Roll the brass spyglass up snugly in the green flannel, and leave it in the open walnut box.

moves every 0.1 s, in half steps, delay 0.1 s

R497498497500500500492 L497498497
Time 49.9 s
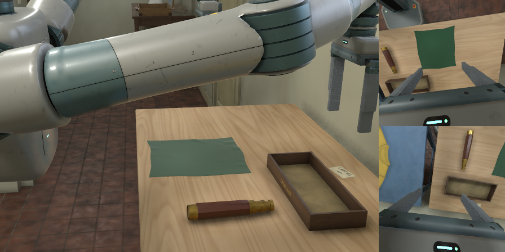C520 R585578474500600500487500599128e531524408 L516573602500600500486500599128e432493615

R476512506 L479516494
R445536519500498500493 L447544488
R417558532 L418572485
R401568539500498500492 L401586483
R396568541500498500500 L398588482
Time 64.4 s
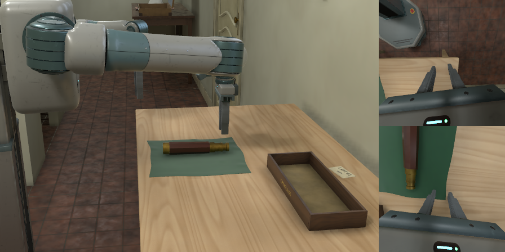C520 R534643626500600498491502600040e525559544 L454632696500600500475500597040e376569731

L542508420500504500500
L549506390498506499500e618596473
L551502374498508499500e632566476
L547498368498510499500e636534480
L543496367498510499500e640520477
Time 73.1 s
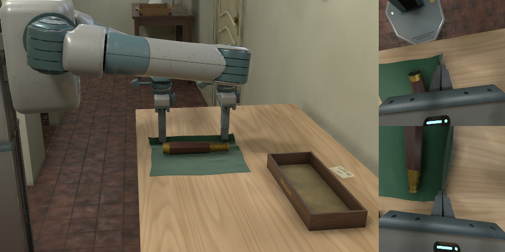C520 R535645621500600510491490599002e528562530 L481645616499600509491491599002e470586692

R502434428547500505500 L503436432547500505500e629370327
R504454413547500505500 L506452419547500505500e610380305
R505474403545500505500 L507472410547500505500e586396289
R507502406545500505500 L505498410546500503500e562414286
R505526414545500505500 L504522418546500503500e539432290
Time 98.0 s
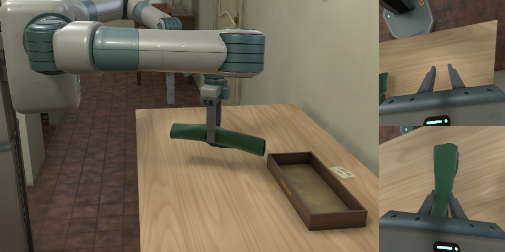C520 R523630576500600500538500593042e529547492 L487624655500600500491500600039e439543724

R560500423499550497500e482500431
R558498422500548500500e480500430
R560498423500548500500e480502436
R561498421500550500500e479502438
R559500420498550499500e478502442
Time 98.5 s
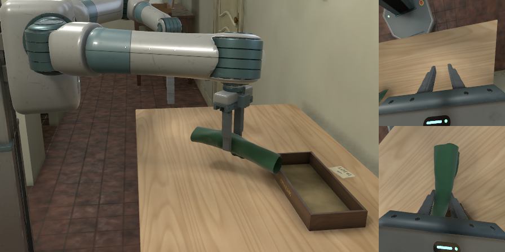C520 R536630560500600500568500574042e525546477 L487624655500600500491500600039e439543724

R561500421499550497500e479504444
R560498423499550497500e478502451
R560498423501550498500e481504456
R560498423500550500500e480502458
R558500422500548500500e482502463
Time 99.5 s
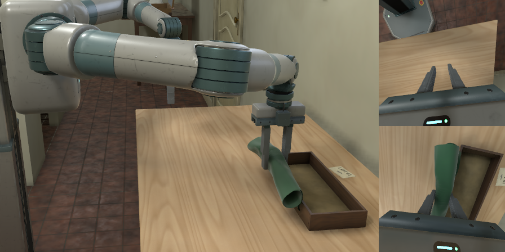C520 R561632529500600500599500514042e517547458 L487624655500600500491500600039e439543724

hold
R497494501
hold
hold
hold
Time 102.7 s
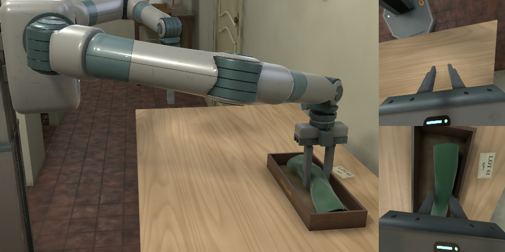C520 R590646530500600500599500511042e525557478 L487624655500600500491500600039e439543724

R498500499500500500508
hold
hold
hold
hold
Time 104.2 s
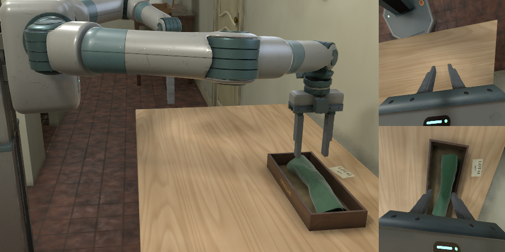C520 R583622530501600500599499511070e523544471 L487624655500600500491500600039e439543724

R434430494501500503500
R457456496
hold
hold
hold
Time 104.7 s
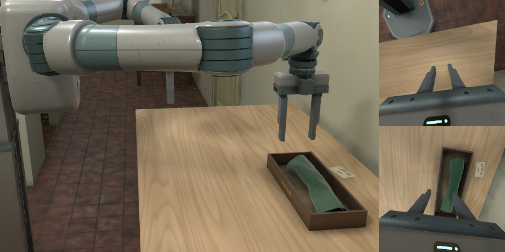C520 R574611529500600500599499511070e519538463 L487624655500600500491500600039e439544724

hold
R496498499
hold
hold
hold
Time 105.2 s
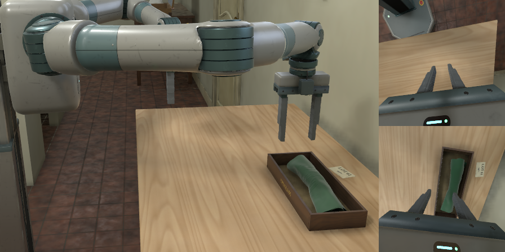C520 R574611529500600500599500511070e519538463 L487624655500600500491500600039e439544724

hold
hold
hold
hold
hold
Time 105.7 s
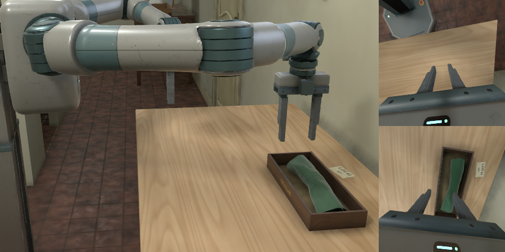C520 R574611529500600500599500511070e519538463 L487624655500600500491500600039e439544724

done
